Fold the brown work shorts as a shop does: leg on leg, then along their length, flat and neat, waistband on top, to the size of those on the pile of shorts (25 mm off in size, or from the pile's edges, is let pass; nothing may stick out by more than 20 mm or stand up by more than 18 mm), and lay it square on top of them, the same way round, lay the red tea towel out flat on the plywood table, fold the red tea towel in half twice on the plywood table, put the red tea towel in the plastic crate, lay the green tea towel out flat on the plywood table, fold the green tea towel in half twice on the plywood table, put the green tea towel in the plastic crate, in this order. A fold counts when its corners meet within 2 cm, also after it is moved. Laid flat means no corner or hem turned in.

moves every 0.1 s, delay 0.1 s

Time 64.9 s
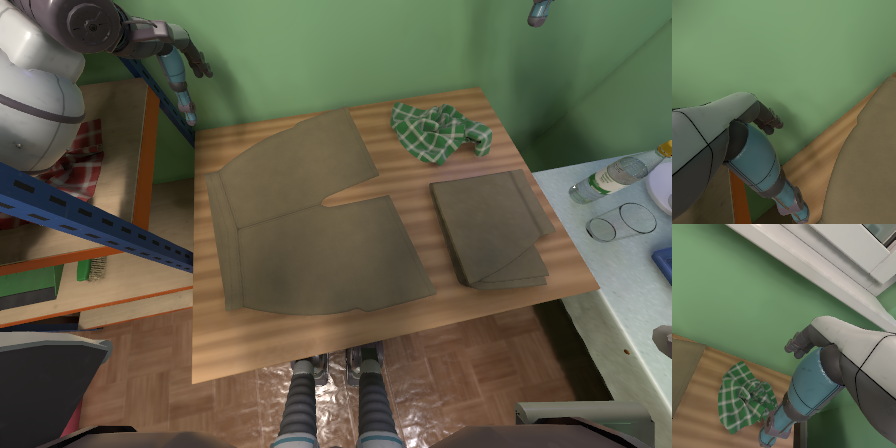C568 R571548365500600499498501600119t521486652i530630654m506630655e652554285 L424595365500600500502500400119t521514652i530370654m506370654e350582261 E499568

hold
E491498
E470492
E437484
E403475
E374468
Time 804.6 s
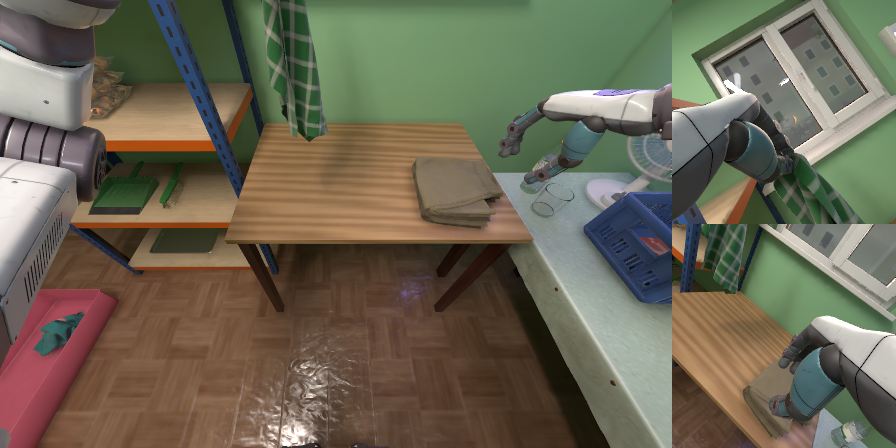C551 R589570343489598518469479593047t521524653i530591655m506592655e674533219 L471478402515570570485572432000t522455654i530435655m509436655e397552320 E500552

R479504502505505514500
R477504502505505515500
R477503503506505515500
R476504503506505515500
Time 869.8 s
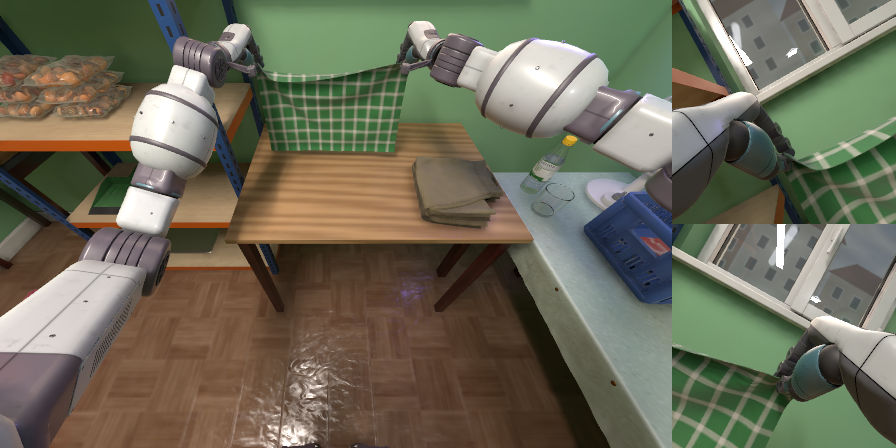C551 R551565456486571569495430572000t520551653i530563655m505561654e628549307 L440567457513572569496569428000t520451653i531437655m504442653e403599304 E500552

hold
hold
hold
hold
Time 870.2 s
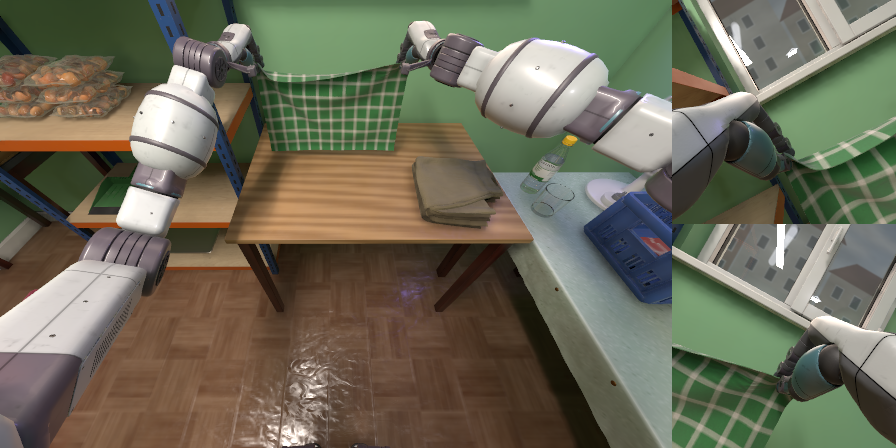C551 R551565456486571569495430572000t520551653i530563655m505561654e628549307 L440567457513572569496569428000t520451653i531437655m504442653e403599304 E500552

R501505498500500499500 L500505499
R501510497 L499510498
R502515494 L499515497
R501515491 L499515495
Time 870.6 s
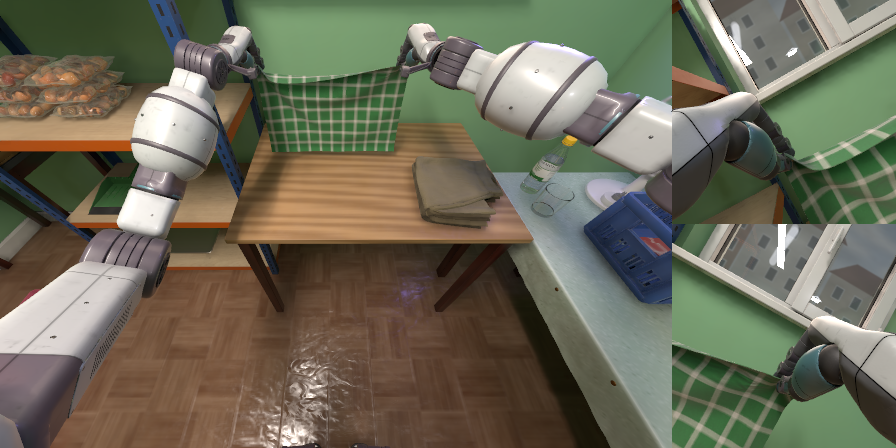C551 R552567456487571569495430572000t520552653i530563655m505561654e628550307 L440569457513572569496569428000t520451653i531437655m504442653e402600303 E500552

R501513487 L499514490
R500511484 L499512485
R500509482e511503490 L500509481e492512485
R500508481 L500508480e491512484
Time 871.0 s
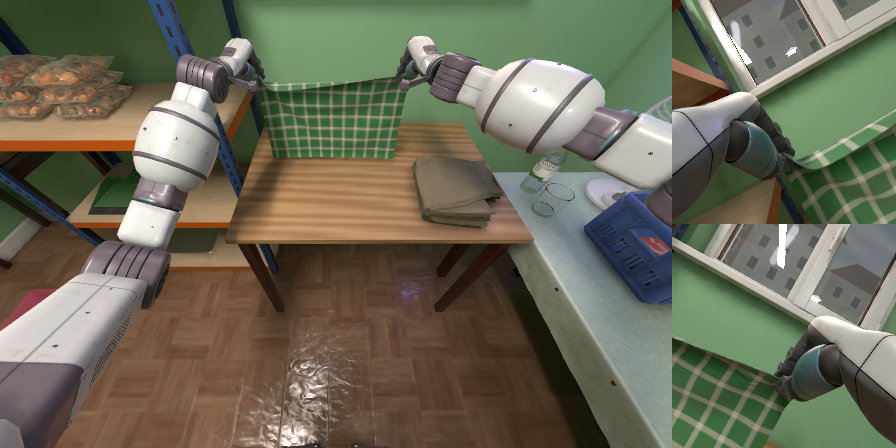C551 R552573451487571569495430571000t520552653i530563655m505561654e631554304 L440575453513572569496570428000t520451653i531437655m504442653e401605299 E500552

R500507480 L500508480e492512484
R500509480 L501509480500500500500e494513484
R500508481 L501507481
R500508481 L500507481
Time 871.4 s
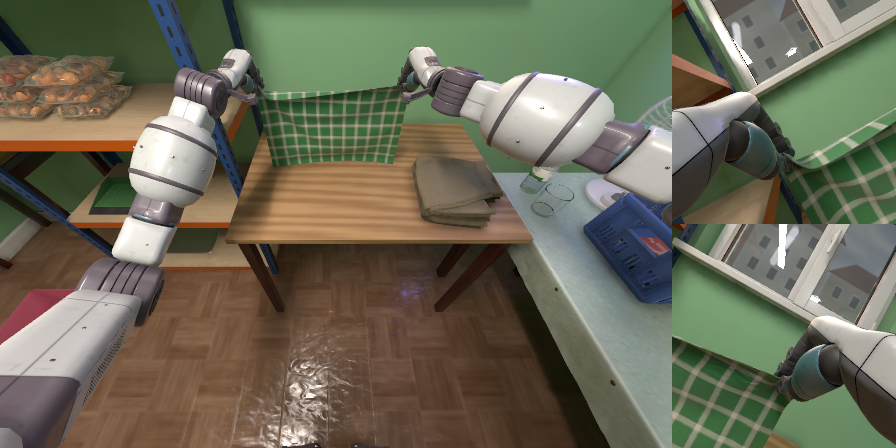C551 R552576443487571569495430571000t520552653i530563655m505561654e636556299 L440579445512571569496570428000t520451653i531437655m504442653e398610293 E500552

R501507481 L499508481
R500507481 L500508481
R500508482 L500508482
R500509483 L501509483
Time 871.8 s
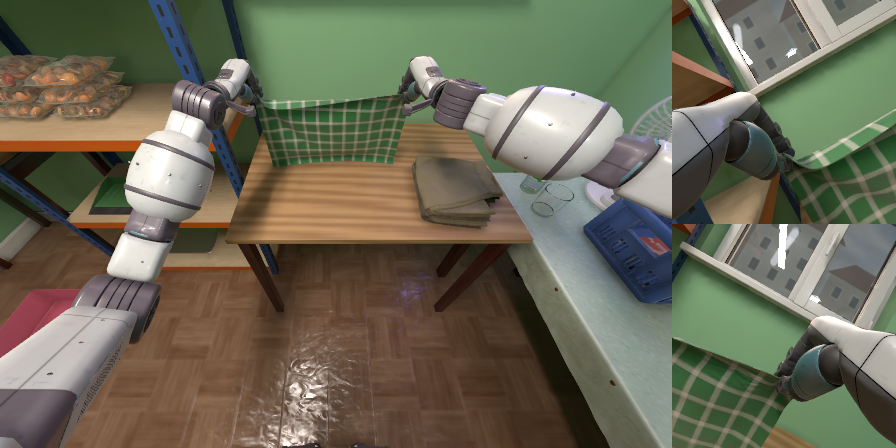C551 R552579435487571569495430571000t520552653i530563655m505561654e640558295 L440582437512571569496570429000t520451653i531437655m504442653e396615286 E500552

R500510484 L501510484
R500512484e507504491 L500512484
R501513485e507503491 L500512485
R499513485 L500513485
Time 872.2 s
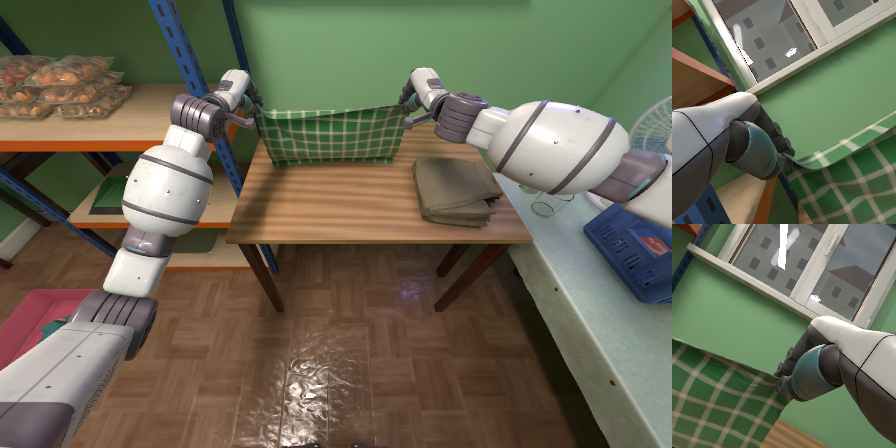C551 R552583428487571569495430571000t520552653i530563655m505561654e643561291 L440585430512571569496570429000t520451653i531437655m504442653e395619280 E500552

R500514485 L500513485
R500514485 L500516486
R501515486 L500515486
R500516486 L500516486
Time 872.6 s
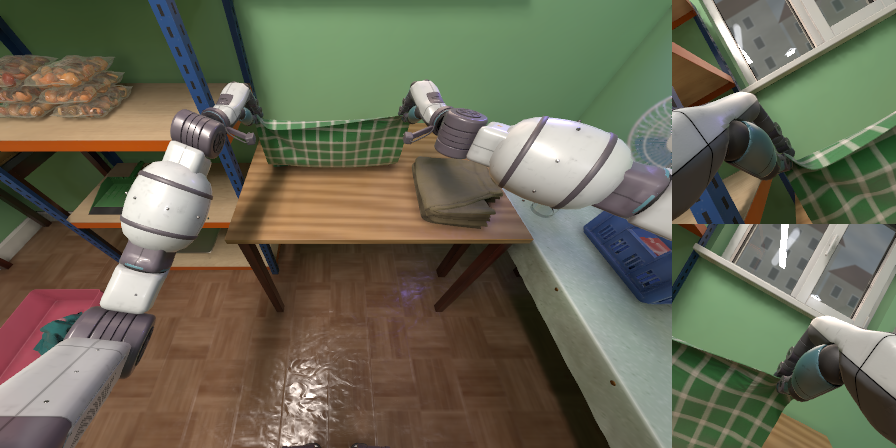C551 R552589422487571569495430571000t520552653i530563655m505561654e645563287 L440591424512571569496570429000t520451653i531437655m504442653e394624274 E500552

R500516487 L500516486
R500516486 L500516487
R500515486e505504492 L500516487
R500516486 L500516486
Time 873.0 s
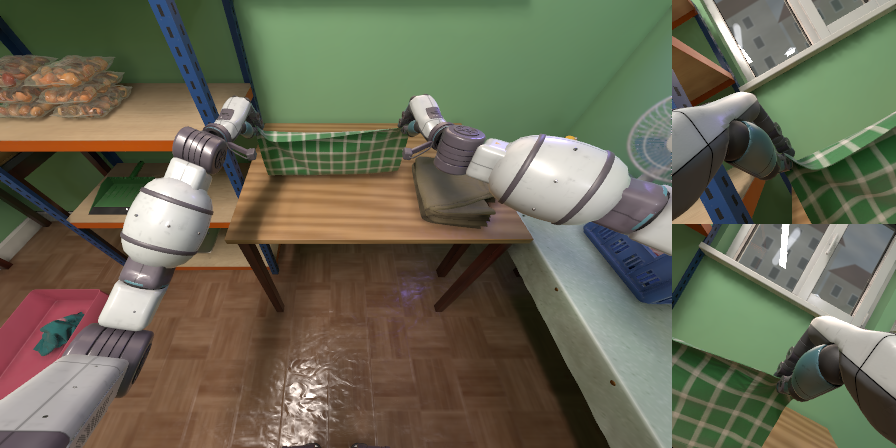C551 R552595417487571569495430571000t520552653i530563655m505561654e647567283 L440598418512571569496570428000t520451653i531437655m504442653e393628267 E500552

R500515487 L500516486
R499516486 L500515486
R500516486 L500515486
R500515486 L500516486
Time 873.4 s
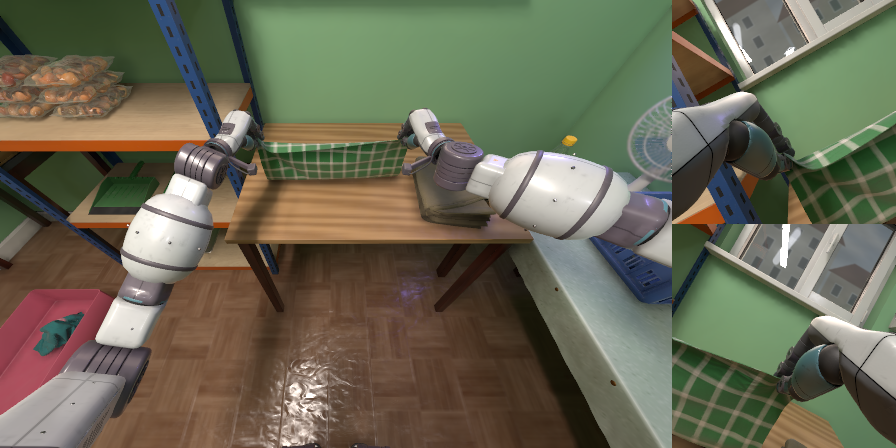C551 R552601411487571569495430572000t520552653i530563655m505561654e648569280 L440603412512571569496570429000t520451653i531437655m504442653e393631260 E500552

R500515486 L500515486
R500514486 L501515485
R500515485e504503492 L501515485
R500514485 L500515486
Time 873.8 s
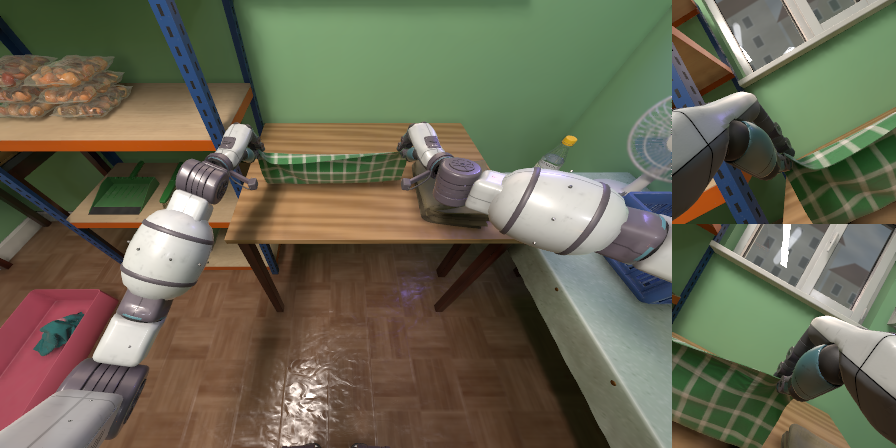C551 R552607405487572569495430572000t520552653i530563655m505561654e650572276 L440610406512571569496570429000t520451653i531437655m504442653e393635253 E500552

R500515486 L500515486
R500515486 L500515486
R500514486 L500516486
R500514485 L500515486
